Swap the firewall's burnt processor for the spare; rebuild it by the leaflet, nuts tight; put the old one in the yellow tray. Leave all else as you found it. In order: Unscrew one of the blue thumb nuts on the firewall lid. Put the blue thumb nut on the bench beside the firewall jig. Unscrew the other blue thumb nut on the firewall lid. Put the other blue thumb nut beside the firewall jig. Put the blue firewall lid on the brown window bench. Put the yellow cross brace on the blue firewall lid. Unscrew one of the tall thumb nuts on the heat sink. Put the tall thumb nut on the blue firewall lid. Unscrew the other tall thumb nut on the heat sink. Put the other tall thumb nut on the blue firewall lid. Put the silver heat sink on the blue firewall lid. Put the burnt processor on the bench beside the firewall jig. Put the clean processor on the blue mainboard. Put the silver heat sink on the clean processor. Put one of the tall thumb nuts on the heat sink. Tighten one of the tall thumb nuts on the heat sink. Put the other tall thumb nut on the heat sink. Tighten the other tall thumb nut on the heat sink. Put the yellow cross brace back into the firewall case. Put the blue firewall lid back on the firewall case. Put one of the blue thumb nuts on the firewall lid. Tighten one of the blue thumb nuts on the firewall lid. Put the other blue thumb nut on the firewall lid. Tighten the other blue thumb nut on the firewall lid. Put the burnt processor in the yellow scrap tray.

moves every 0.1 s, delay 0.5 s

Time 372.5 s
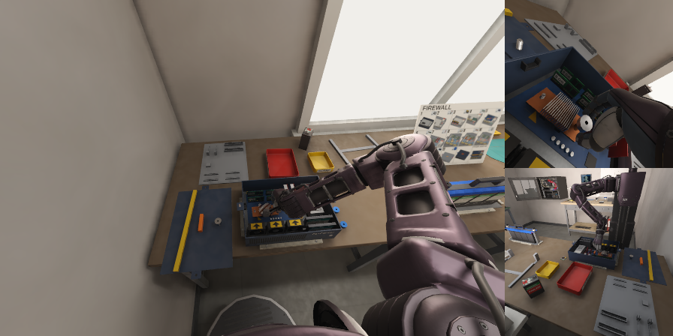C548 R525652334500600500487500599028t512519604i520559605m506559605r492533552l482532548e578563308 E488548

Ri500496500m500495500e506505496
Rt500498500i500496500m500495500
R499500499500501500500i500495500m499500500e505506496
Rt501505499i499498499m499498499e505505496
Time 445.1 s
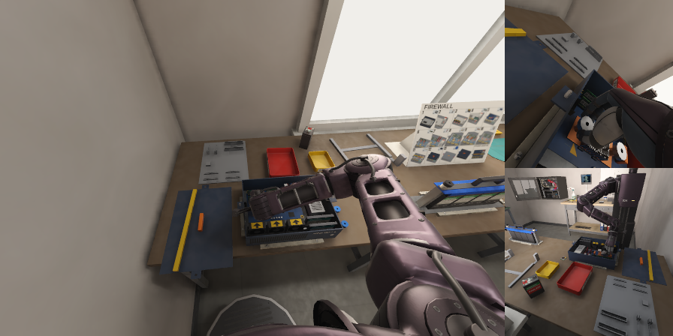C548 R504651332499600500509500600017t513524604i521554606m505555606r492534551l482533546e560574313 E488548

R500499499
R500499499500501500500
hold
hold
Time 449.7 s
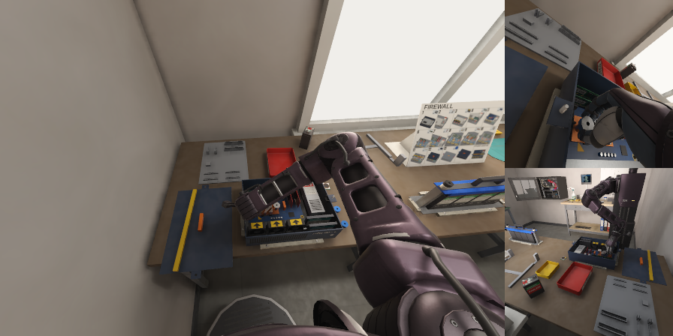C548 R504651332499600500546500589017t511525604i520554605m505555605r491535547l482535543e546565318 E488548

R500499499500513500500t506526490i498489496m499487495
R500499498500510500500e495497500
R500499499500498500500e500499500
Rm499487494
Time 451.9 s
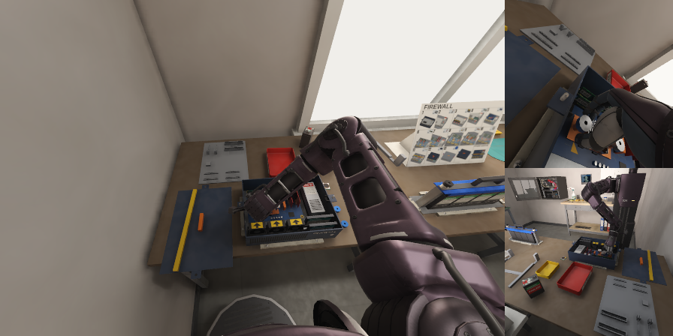C548 R504651332500600500505500600029t512518605i520560605m505560605r492535553l482534546e551561318 E488548

R500499500l500500501
Rl500500501
hold
hold
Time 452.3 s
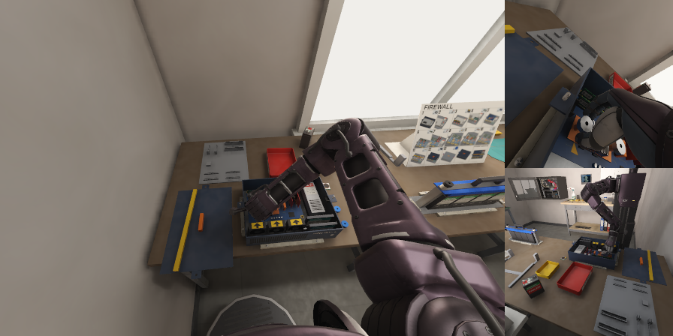C548 R505651332500600500505500600028t512519605i520560605m505560605r492534554l482533548e552561318 E488548

R499500499t500506500i500496500m500495500l501500501
Re505504499
Rt500506500i500496500m500495500
Rt501500499i500496500m500495500e508507498
Rt501506499i500499500m500498500
R500500499500501500500t502516495i499495498m499495497r500500499l500500499
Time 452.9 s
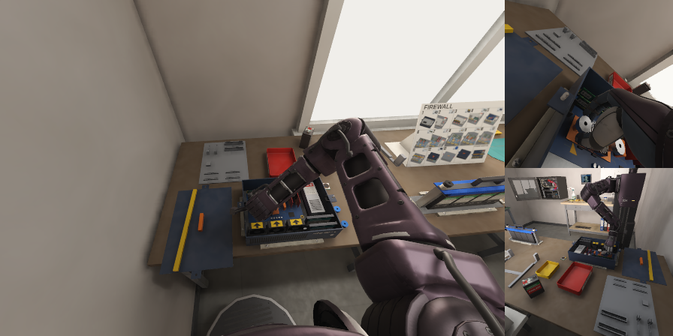C548 R505651332500600500505500600028t512519605i520560605m505560605r492534555l482533549e552561318 E488548

Rt502526491i499491497m499491495r500500497l500500498
R499500499500503500500t503527490i499489497m499489495
R499499500500515500500l501500498e491504501
R499499500500527500500t502525490i498489496r500500498l501500498e481506502
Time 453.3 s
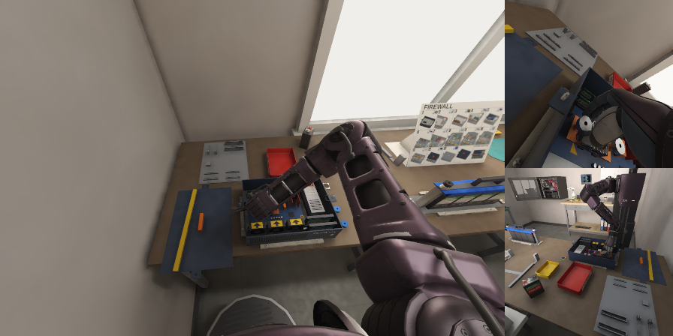C548 R505651332500600500505500600021t512521605i520556605m506555606r492534555l482533550e554563317 E488548

R499499500501534500500i497488496r500500498e475502503
R499499500501536500500r500500498l500500498e467493504
R500499500500536500500t507524490r500500498l500500498e463489503
R499499500500533499500e468490501
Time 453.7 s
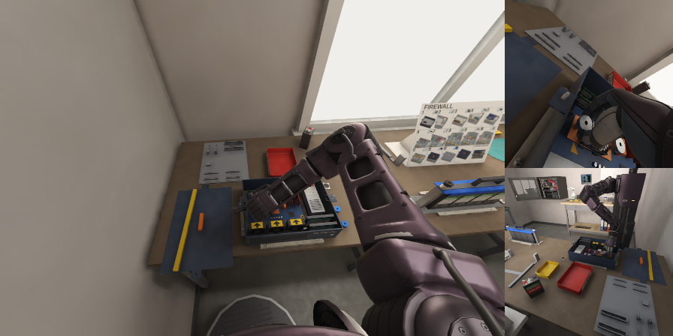C548 R505651332500600500509500600017t513525604i521555605m504553604r492534553l482533548e553564317 E488548

R499498500500522499500t511523491r500501498l500500498
Re492497500
hold
Rt513523491r500501499l500501499
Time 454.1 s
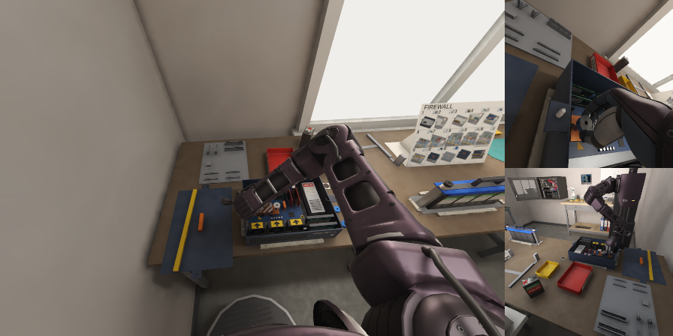C548 R505651332499600500554500584015t507526604i520554605m504553604r492534550l482533546e541562318 E488548

Rt511518494i499492497m500493497l500501500
Rt503506499i499497499m500498499
Rt499499500i500501500m500501500r500499501l500499500
R499499501t500497500i500503500m500503500l500499500
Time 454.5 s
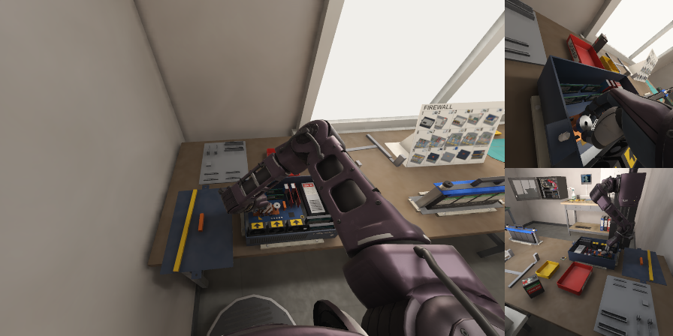C548 R505651332500600500574500568014t506526603i520554605m504553604r492535548l482533544e535561318 E488548

R499499500500496500500t501496499i500505500m500505500
R499499499500478500500t505494500i500505500m500505500r500499503l500500502
R500500499500458500500t507495501i500502501m501503501
R500500498500448501500t505498501m501502501l501500505e534494500
R500500498500450501500r500500502e548507496
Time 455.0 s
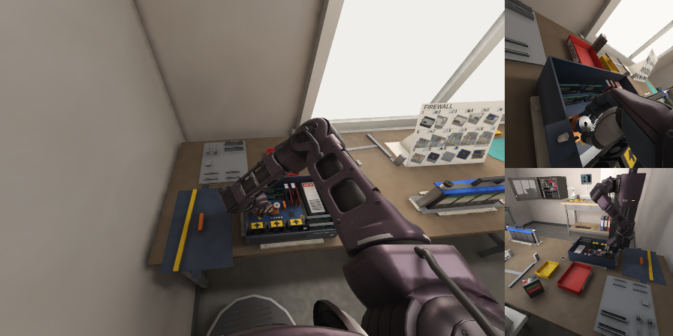C548 R505651332500600500574500568019t505523604i520556605m504554604r492535548l482533543e535561318 E488548

R500499498500468500500t501501500
Rt501501500r500500502
Rl500500501
Rr500500502l500500501
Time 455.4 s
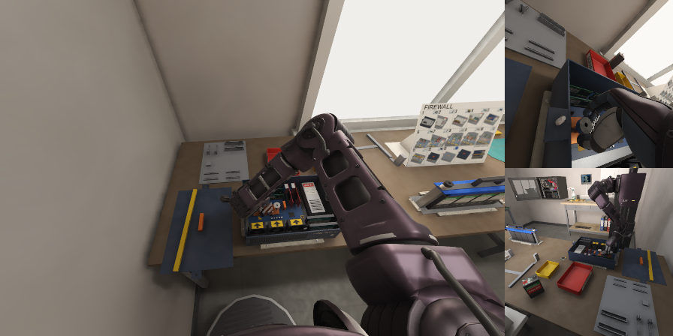C548 R505651332500600500532500595029t511518604i520560605m505559605r492534551l482533546e543558319 E488548

hold
Rr500500502
Rt500504500i500494500m500495500e504505499
R499500500
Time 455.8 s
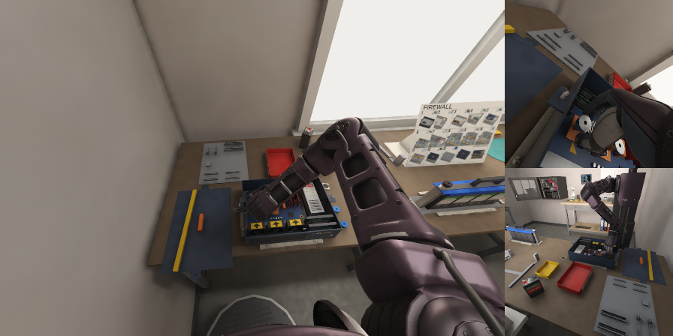C548 R504651332500600500504500600028t512519604i520559606m505559605r492534553l482533549e551560318 E488548

Rt500504500i500494500m500495500e507508498
Rt500499500i500499500m500495500
Rm500495500
Rt501509498i499493498m500496498r500500499
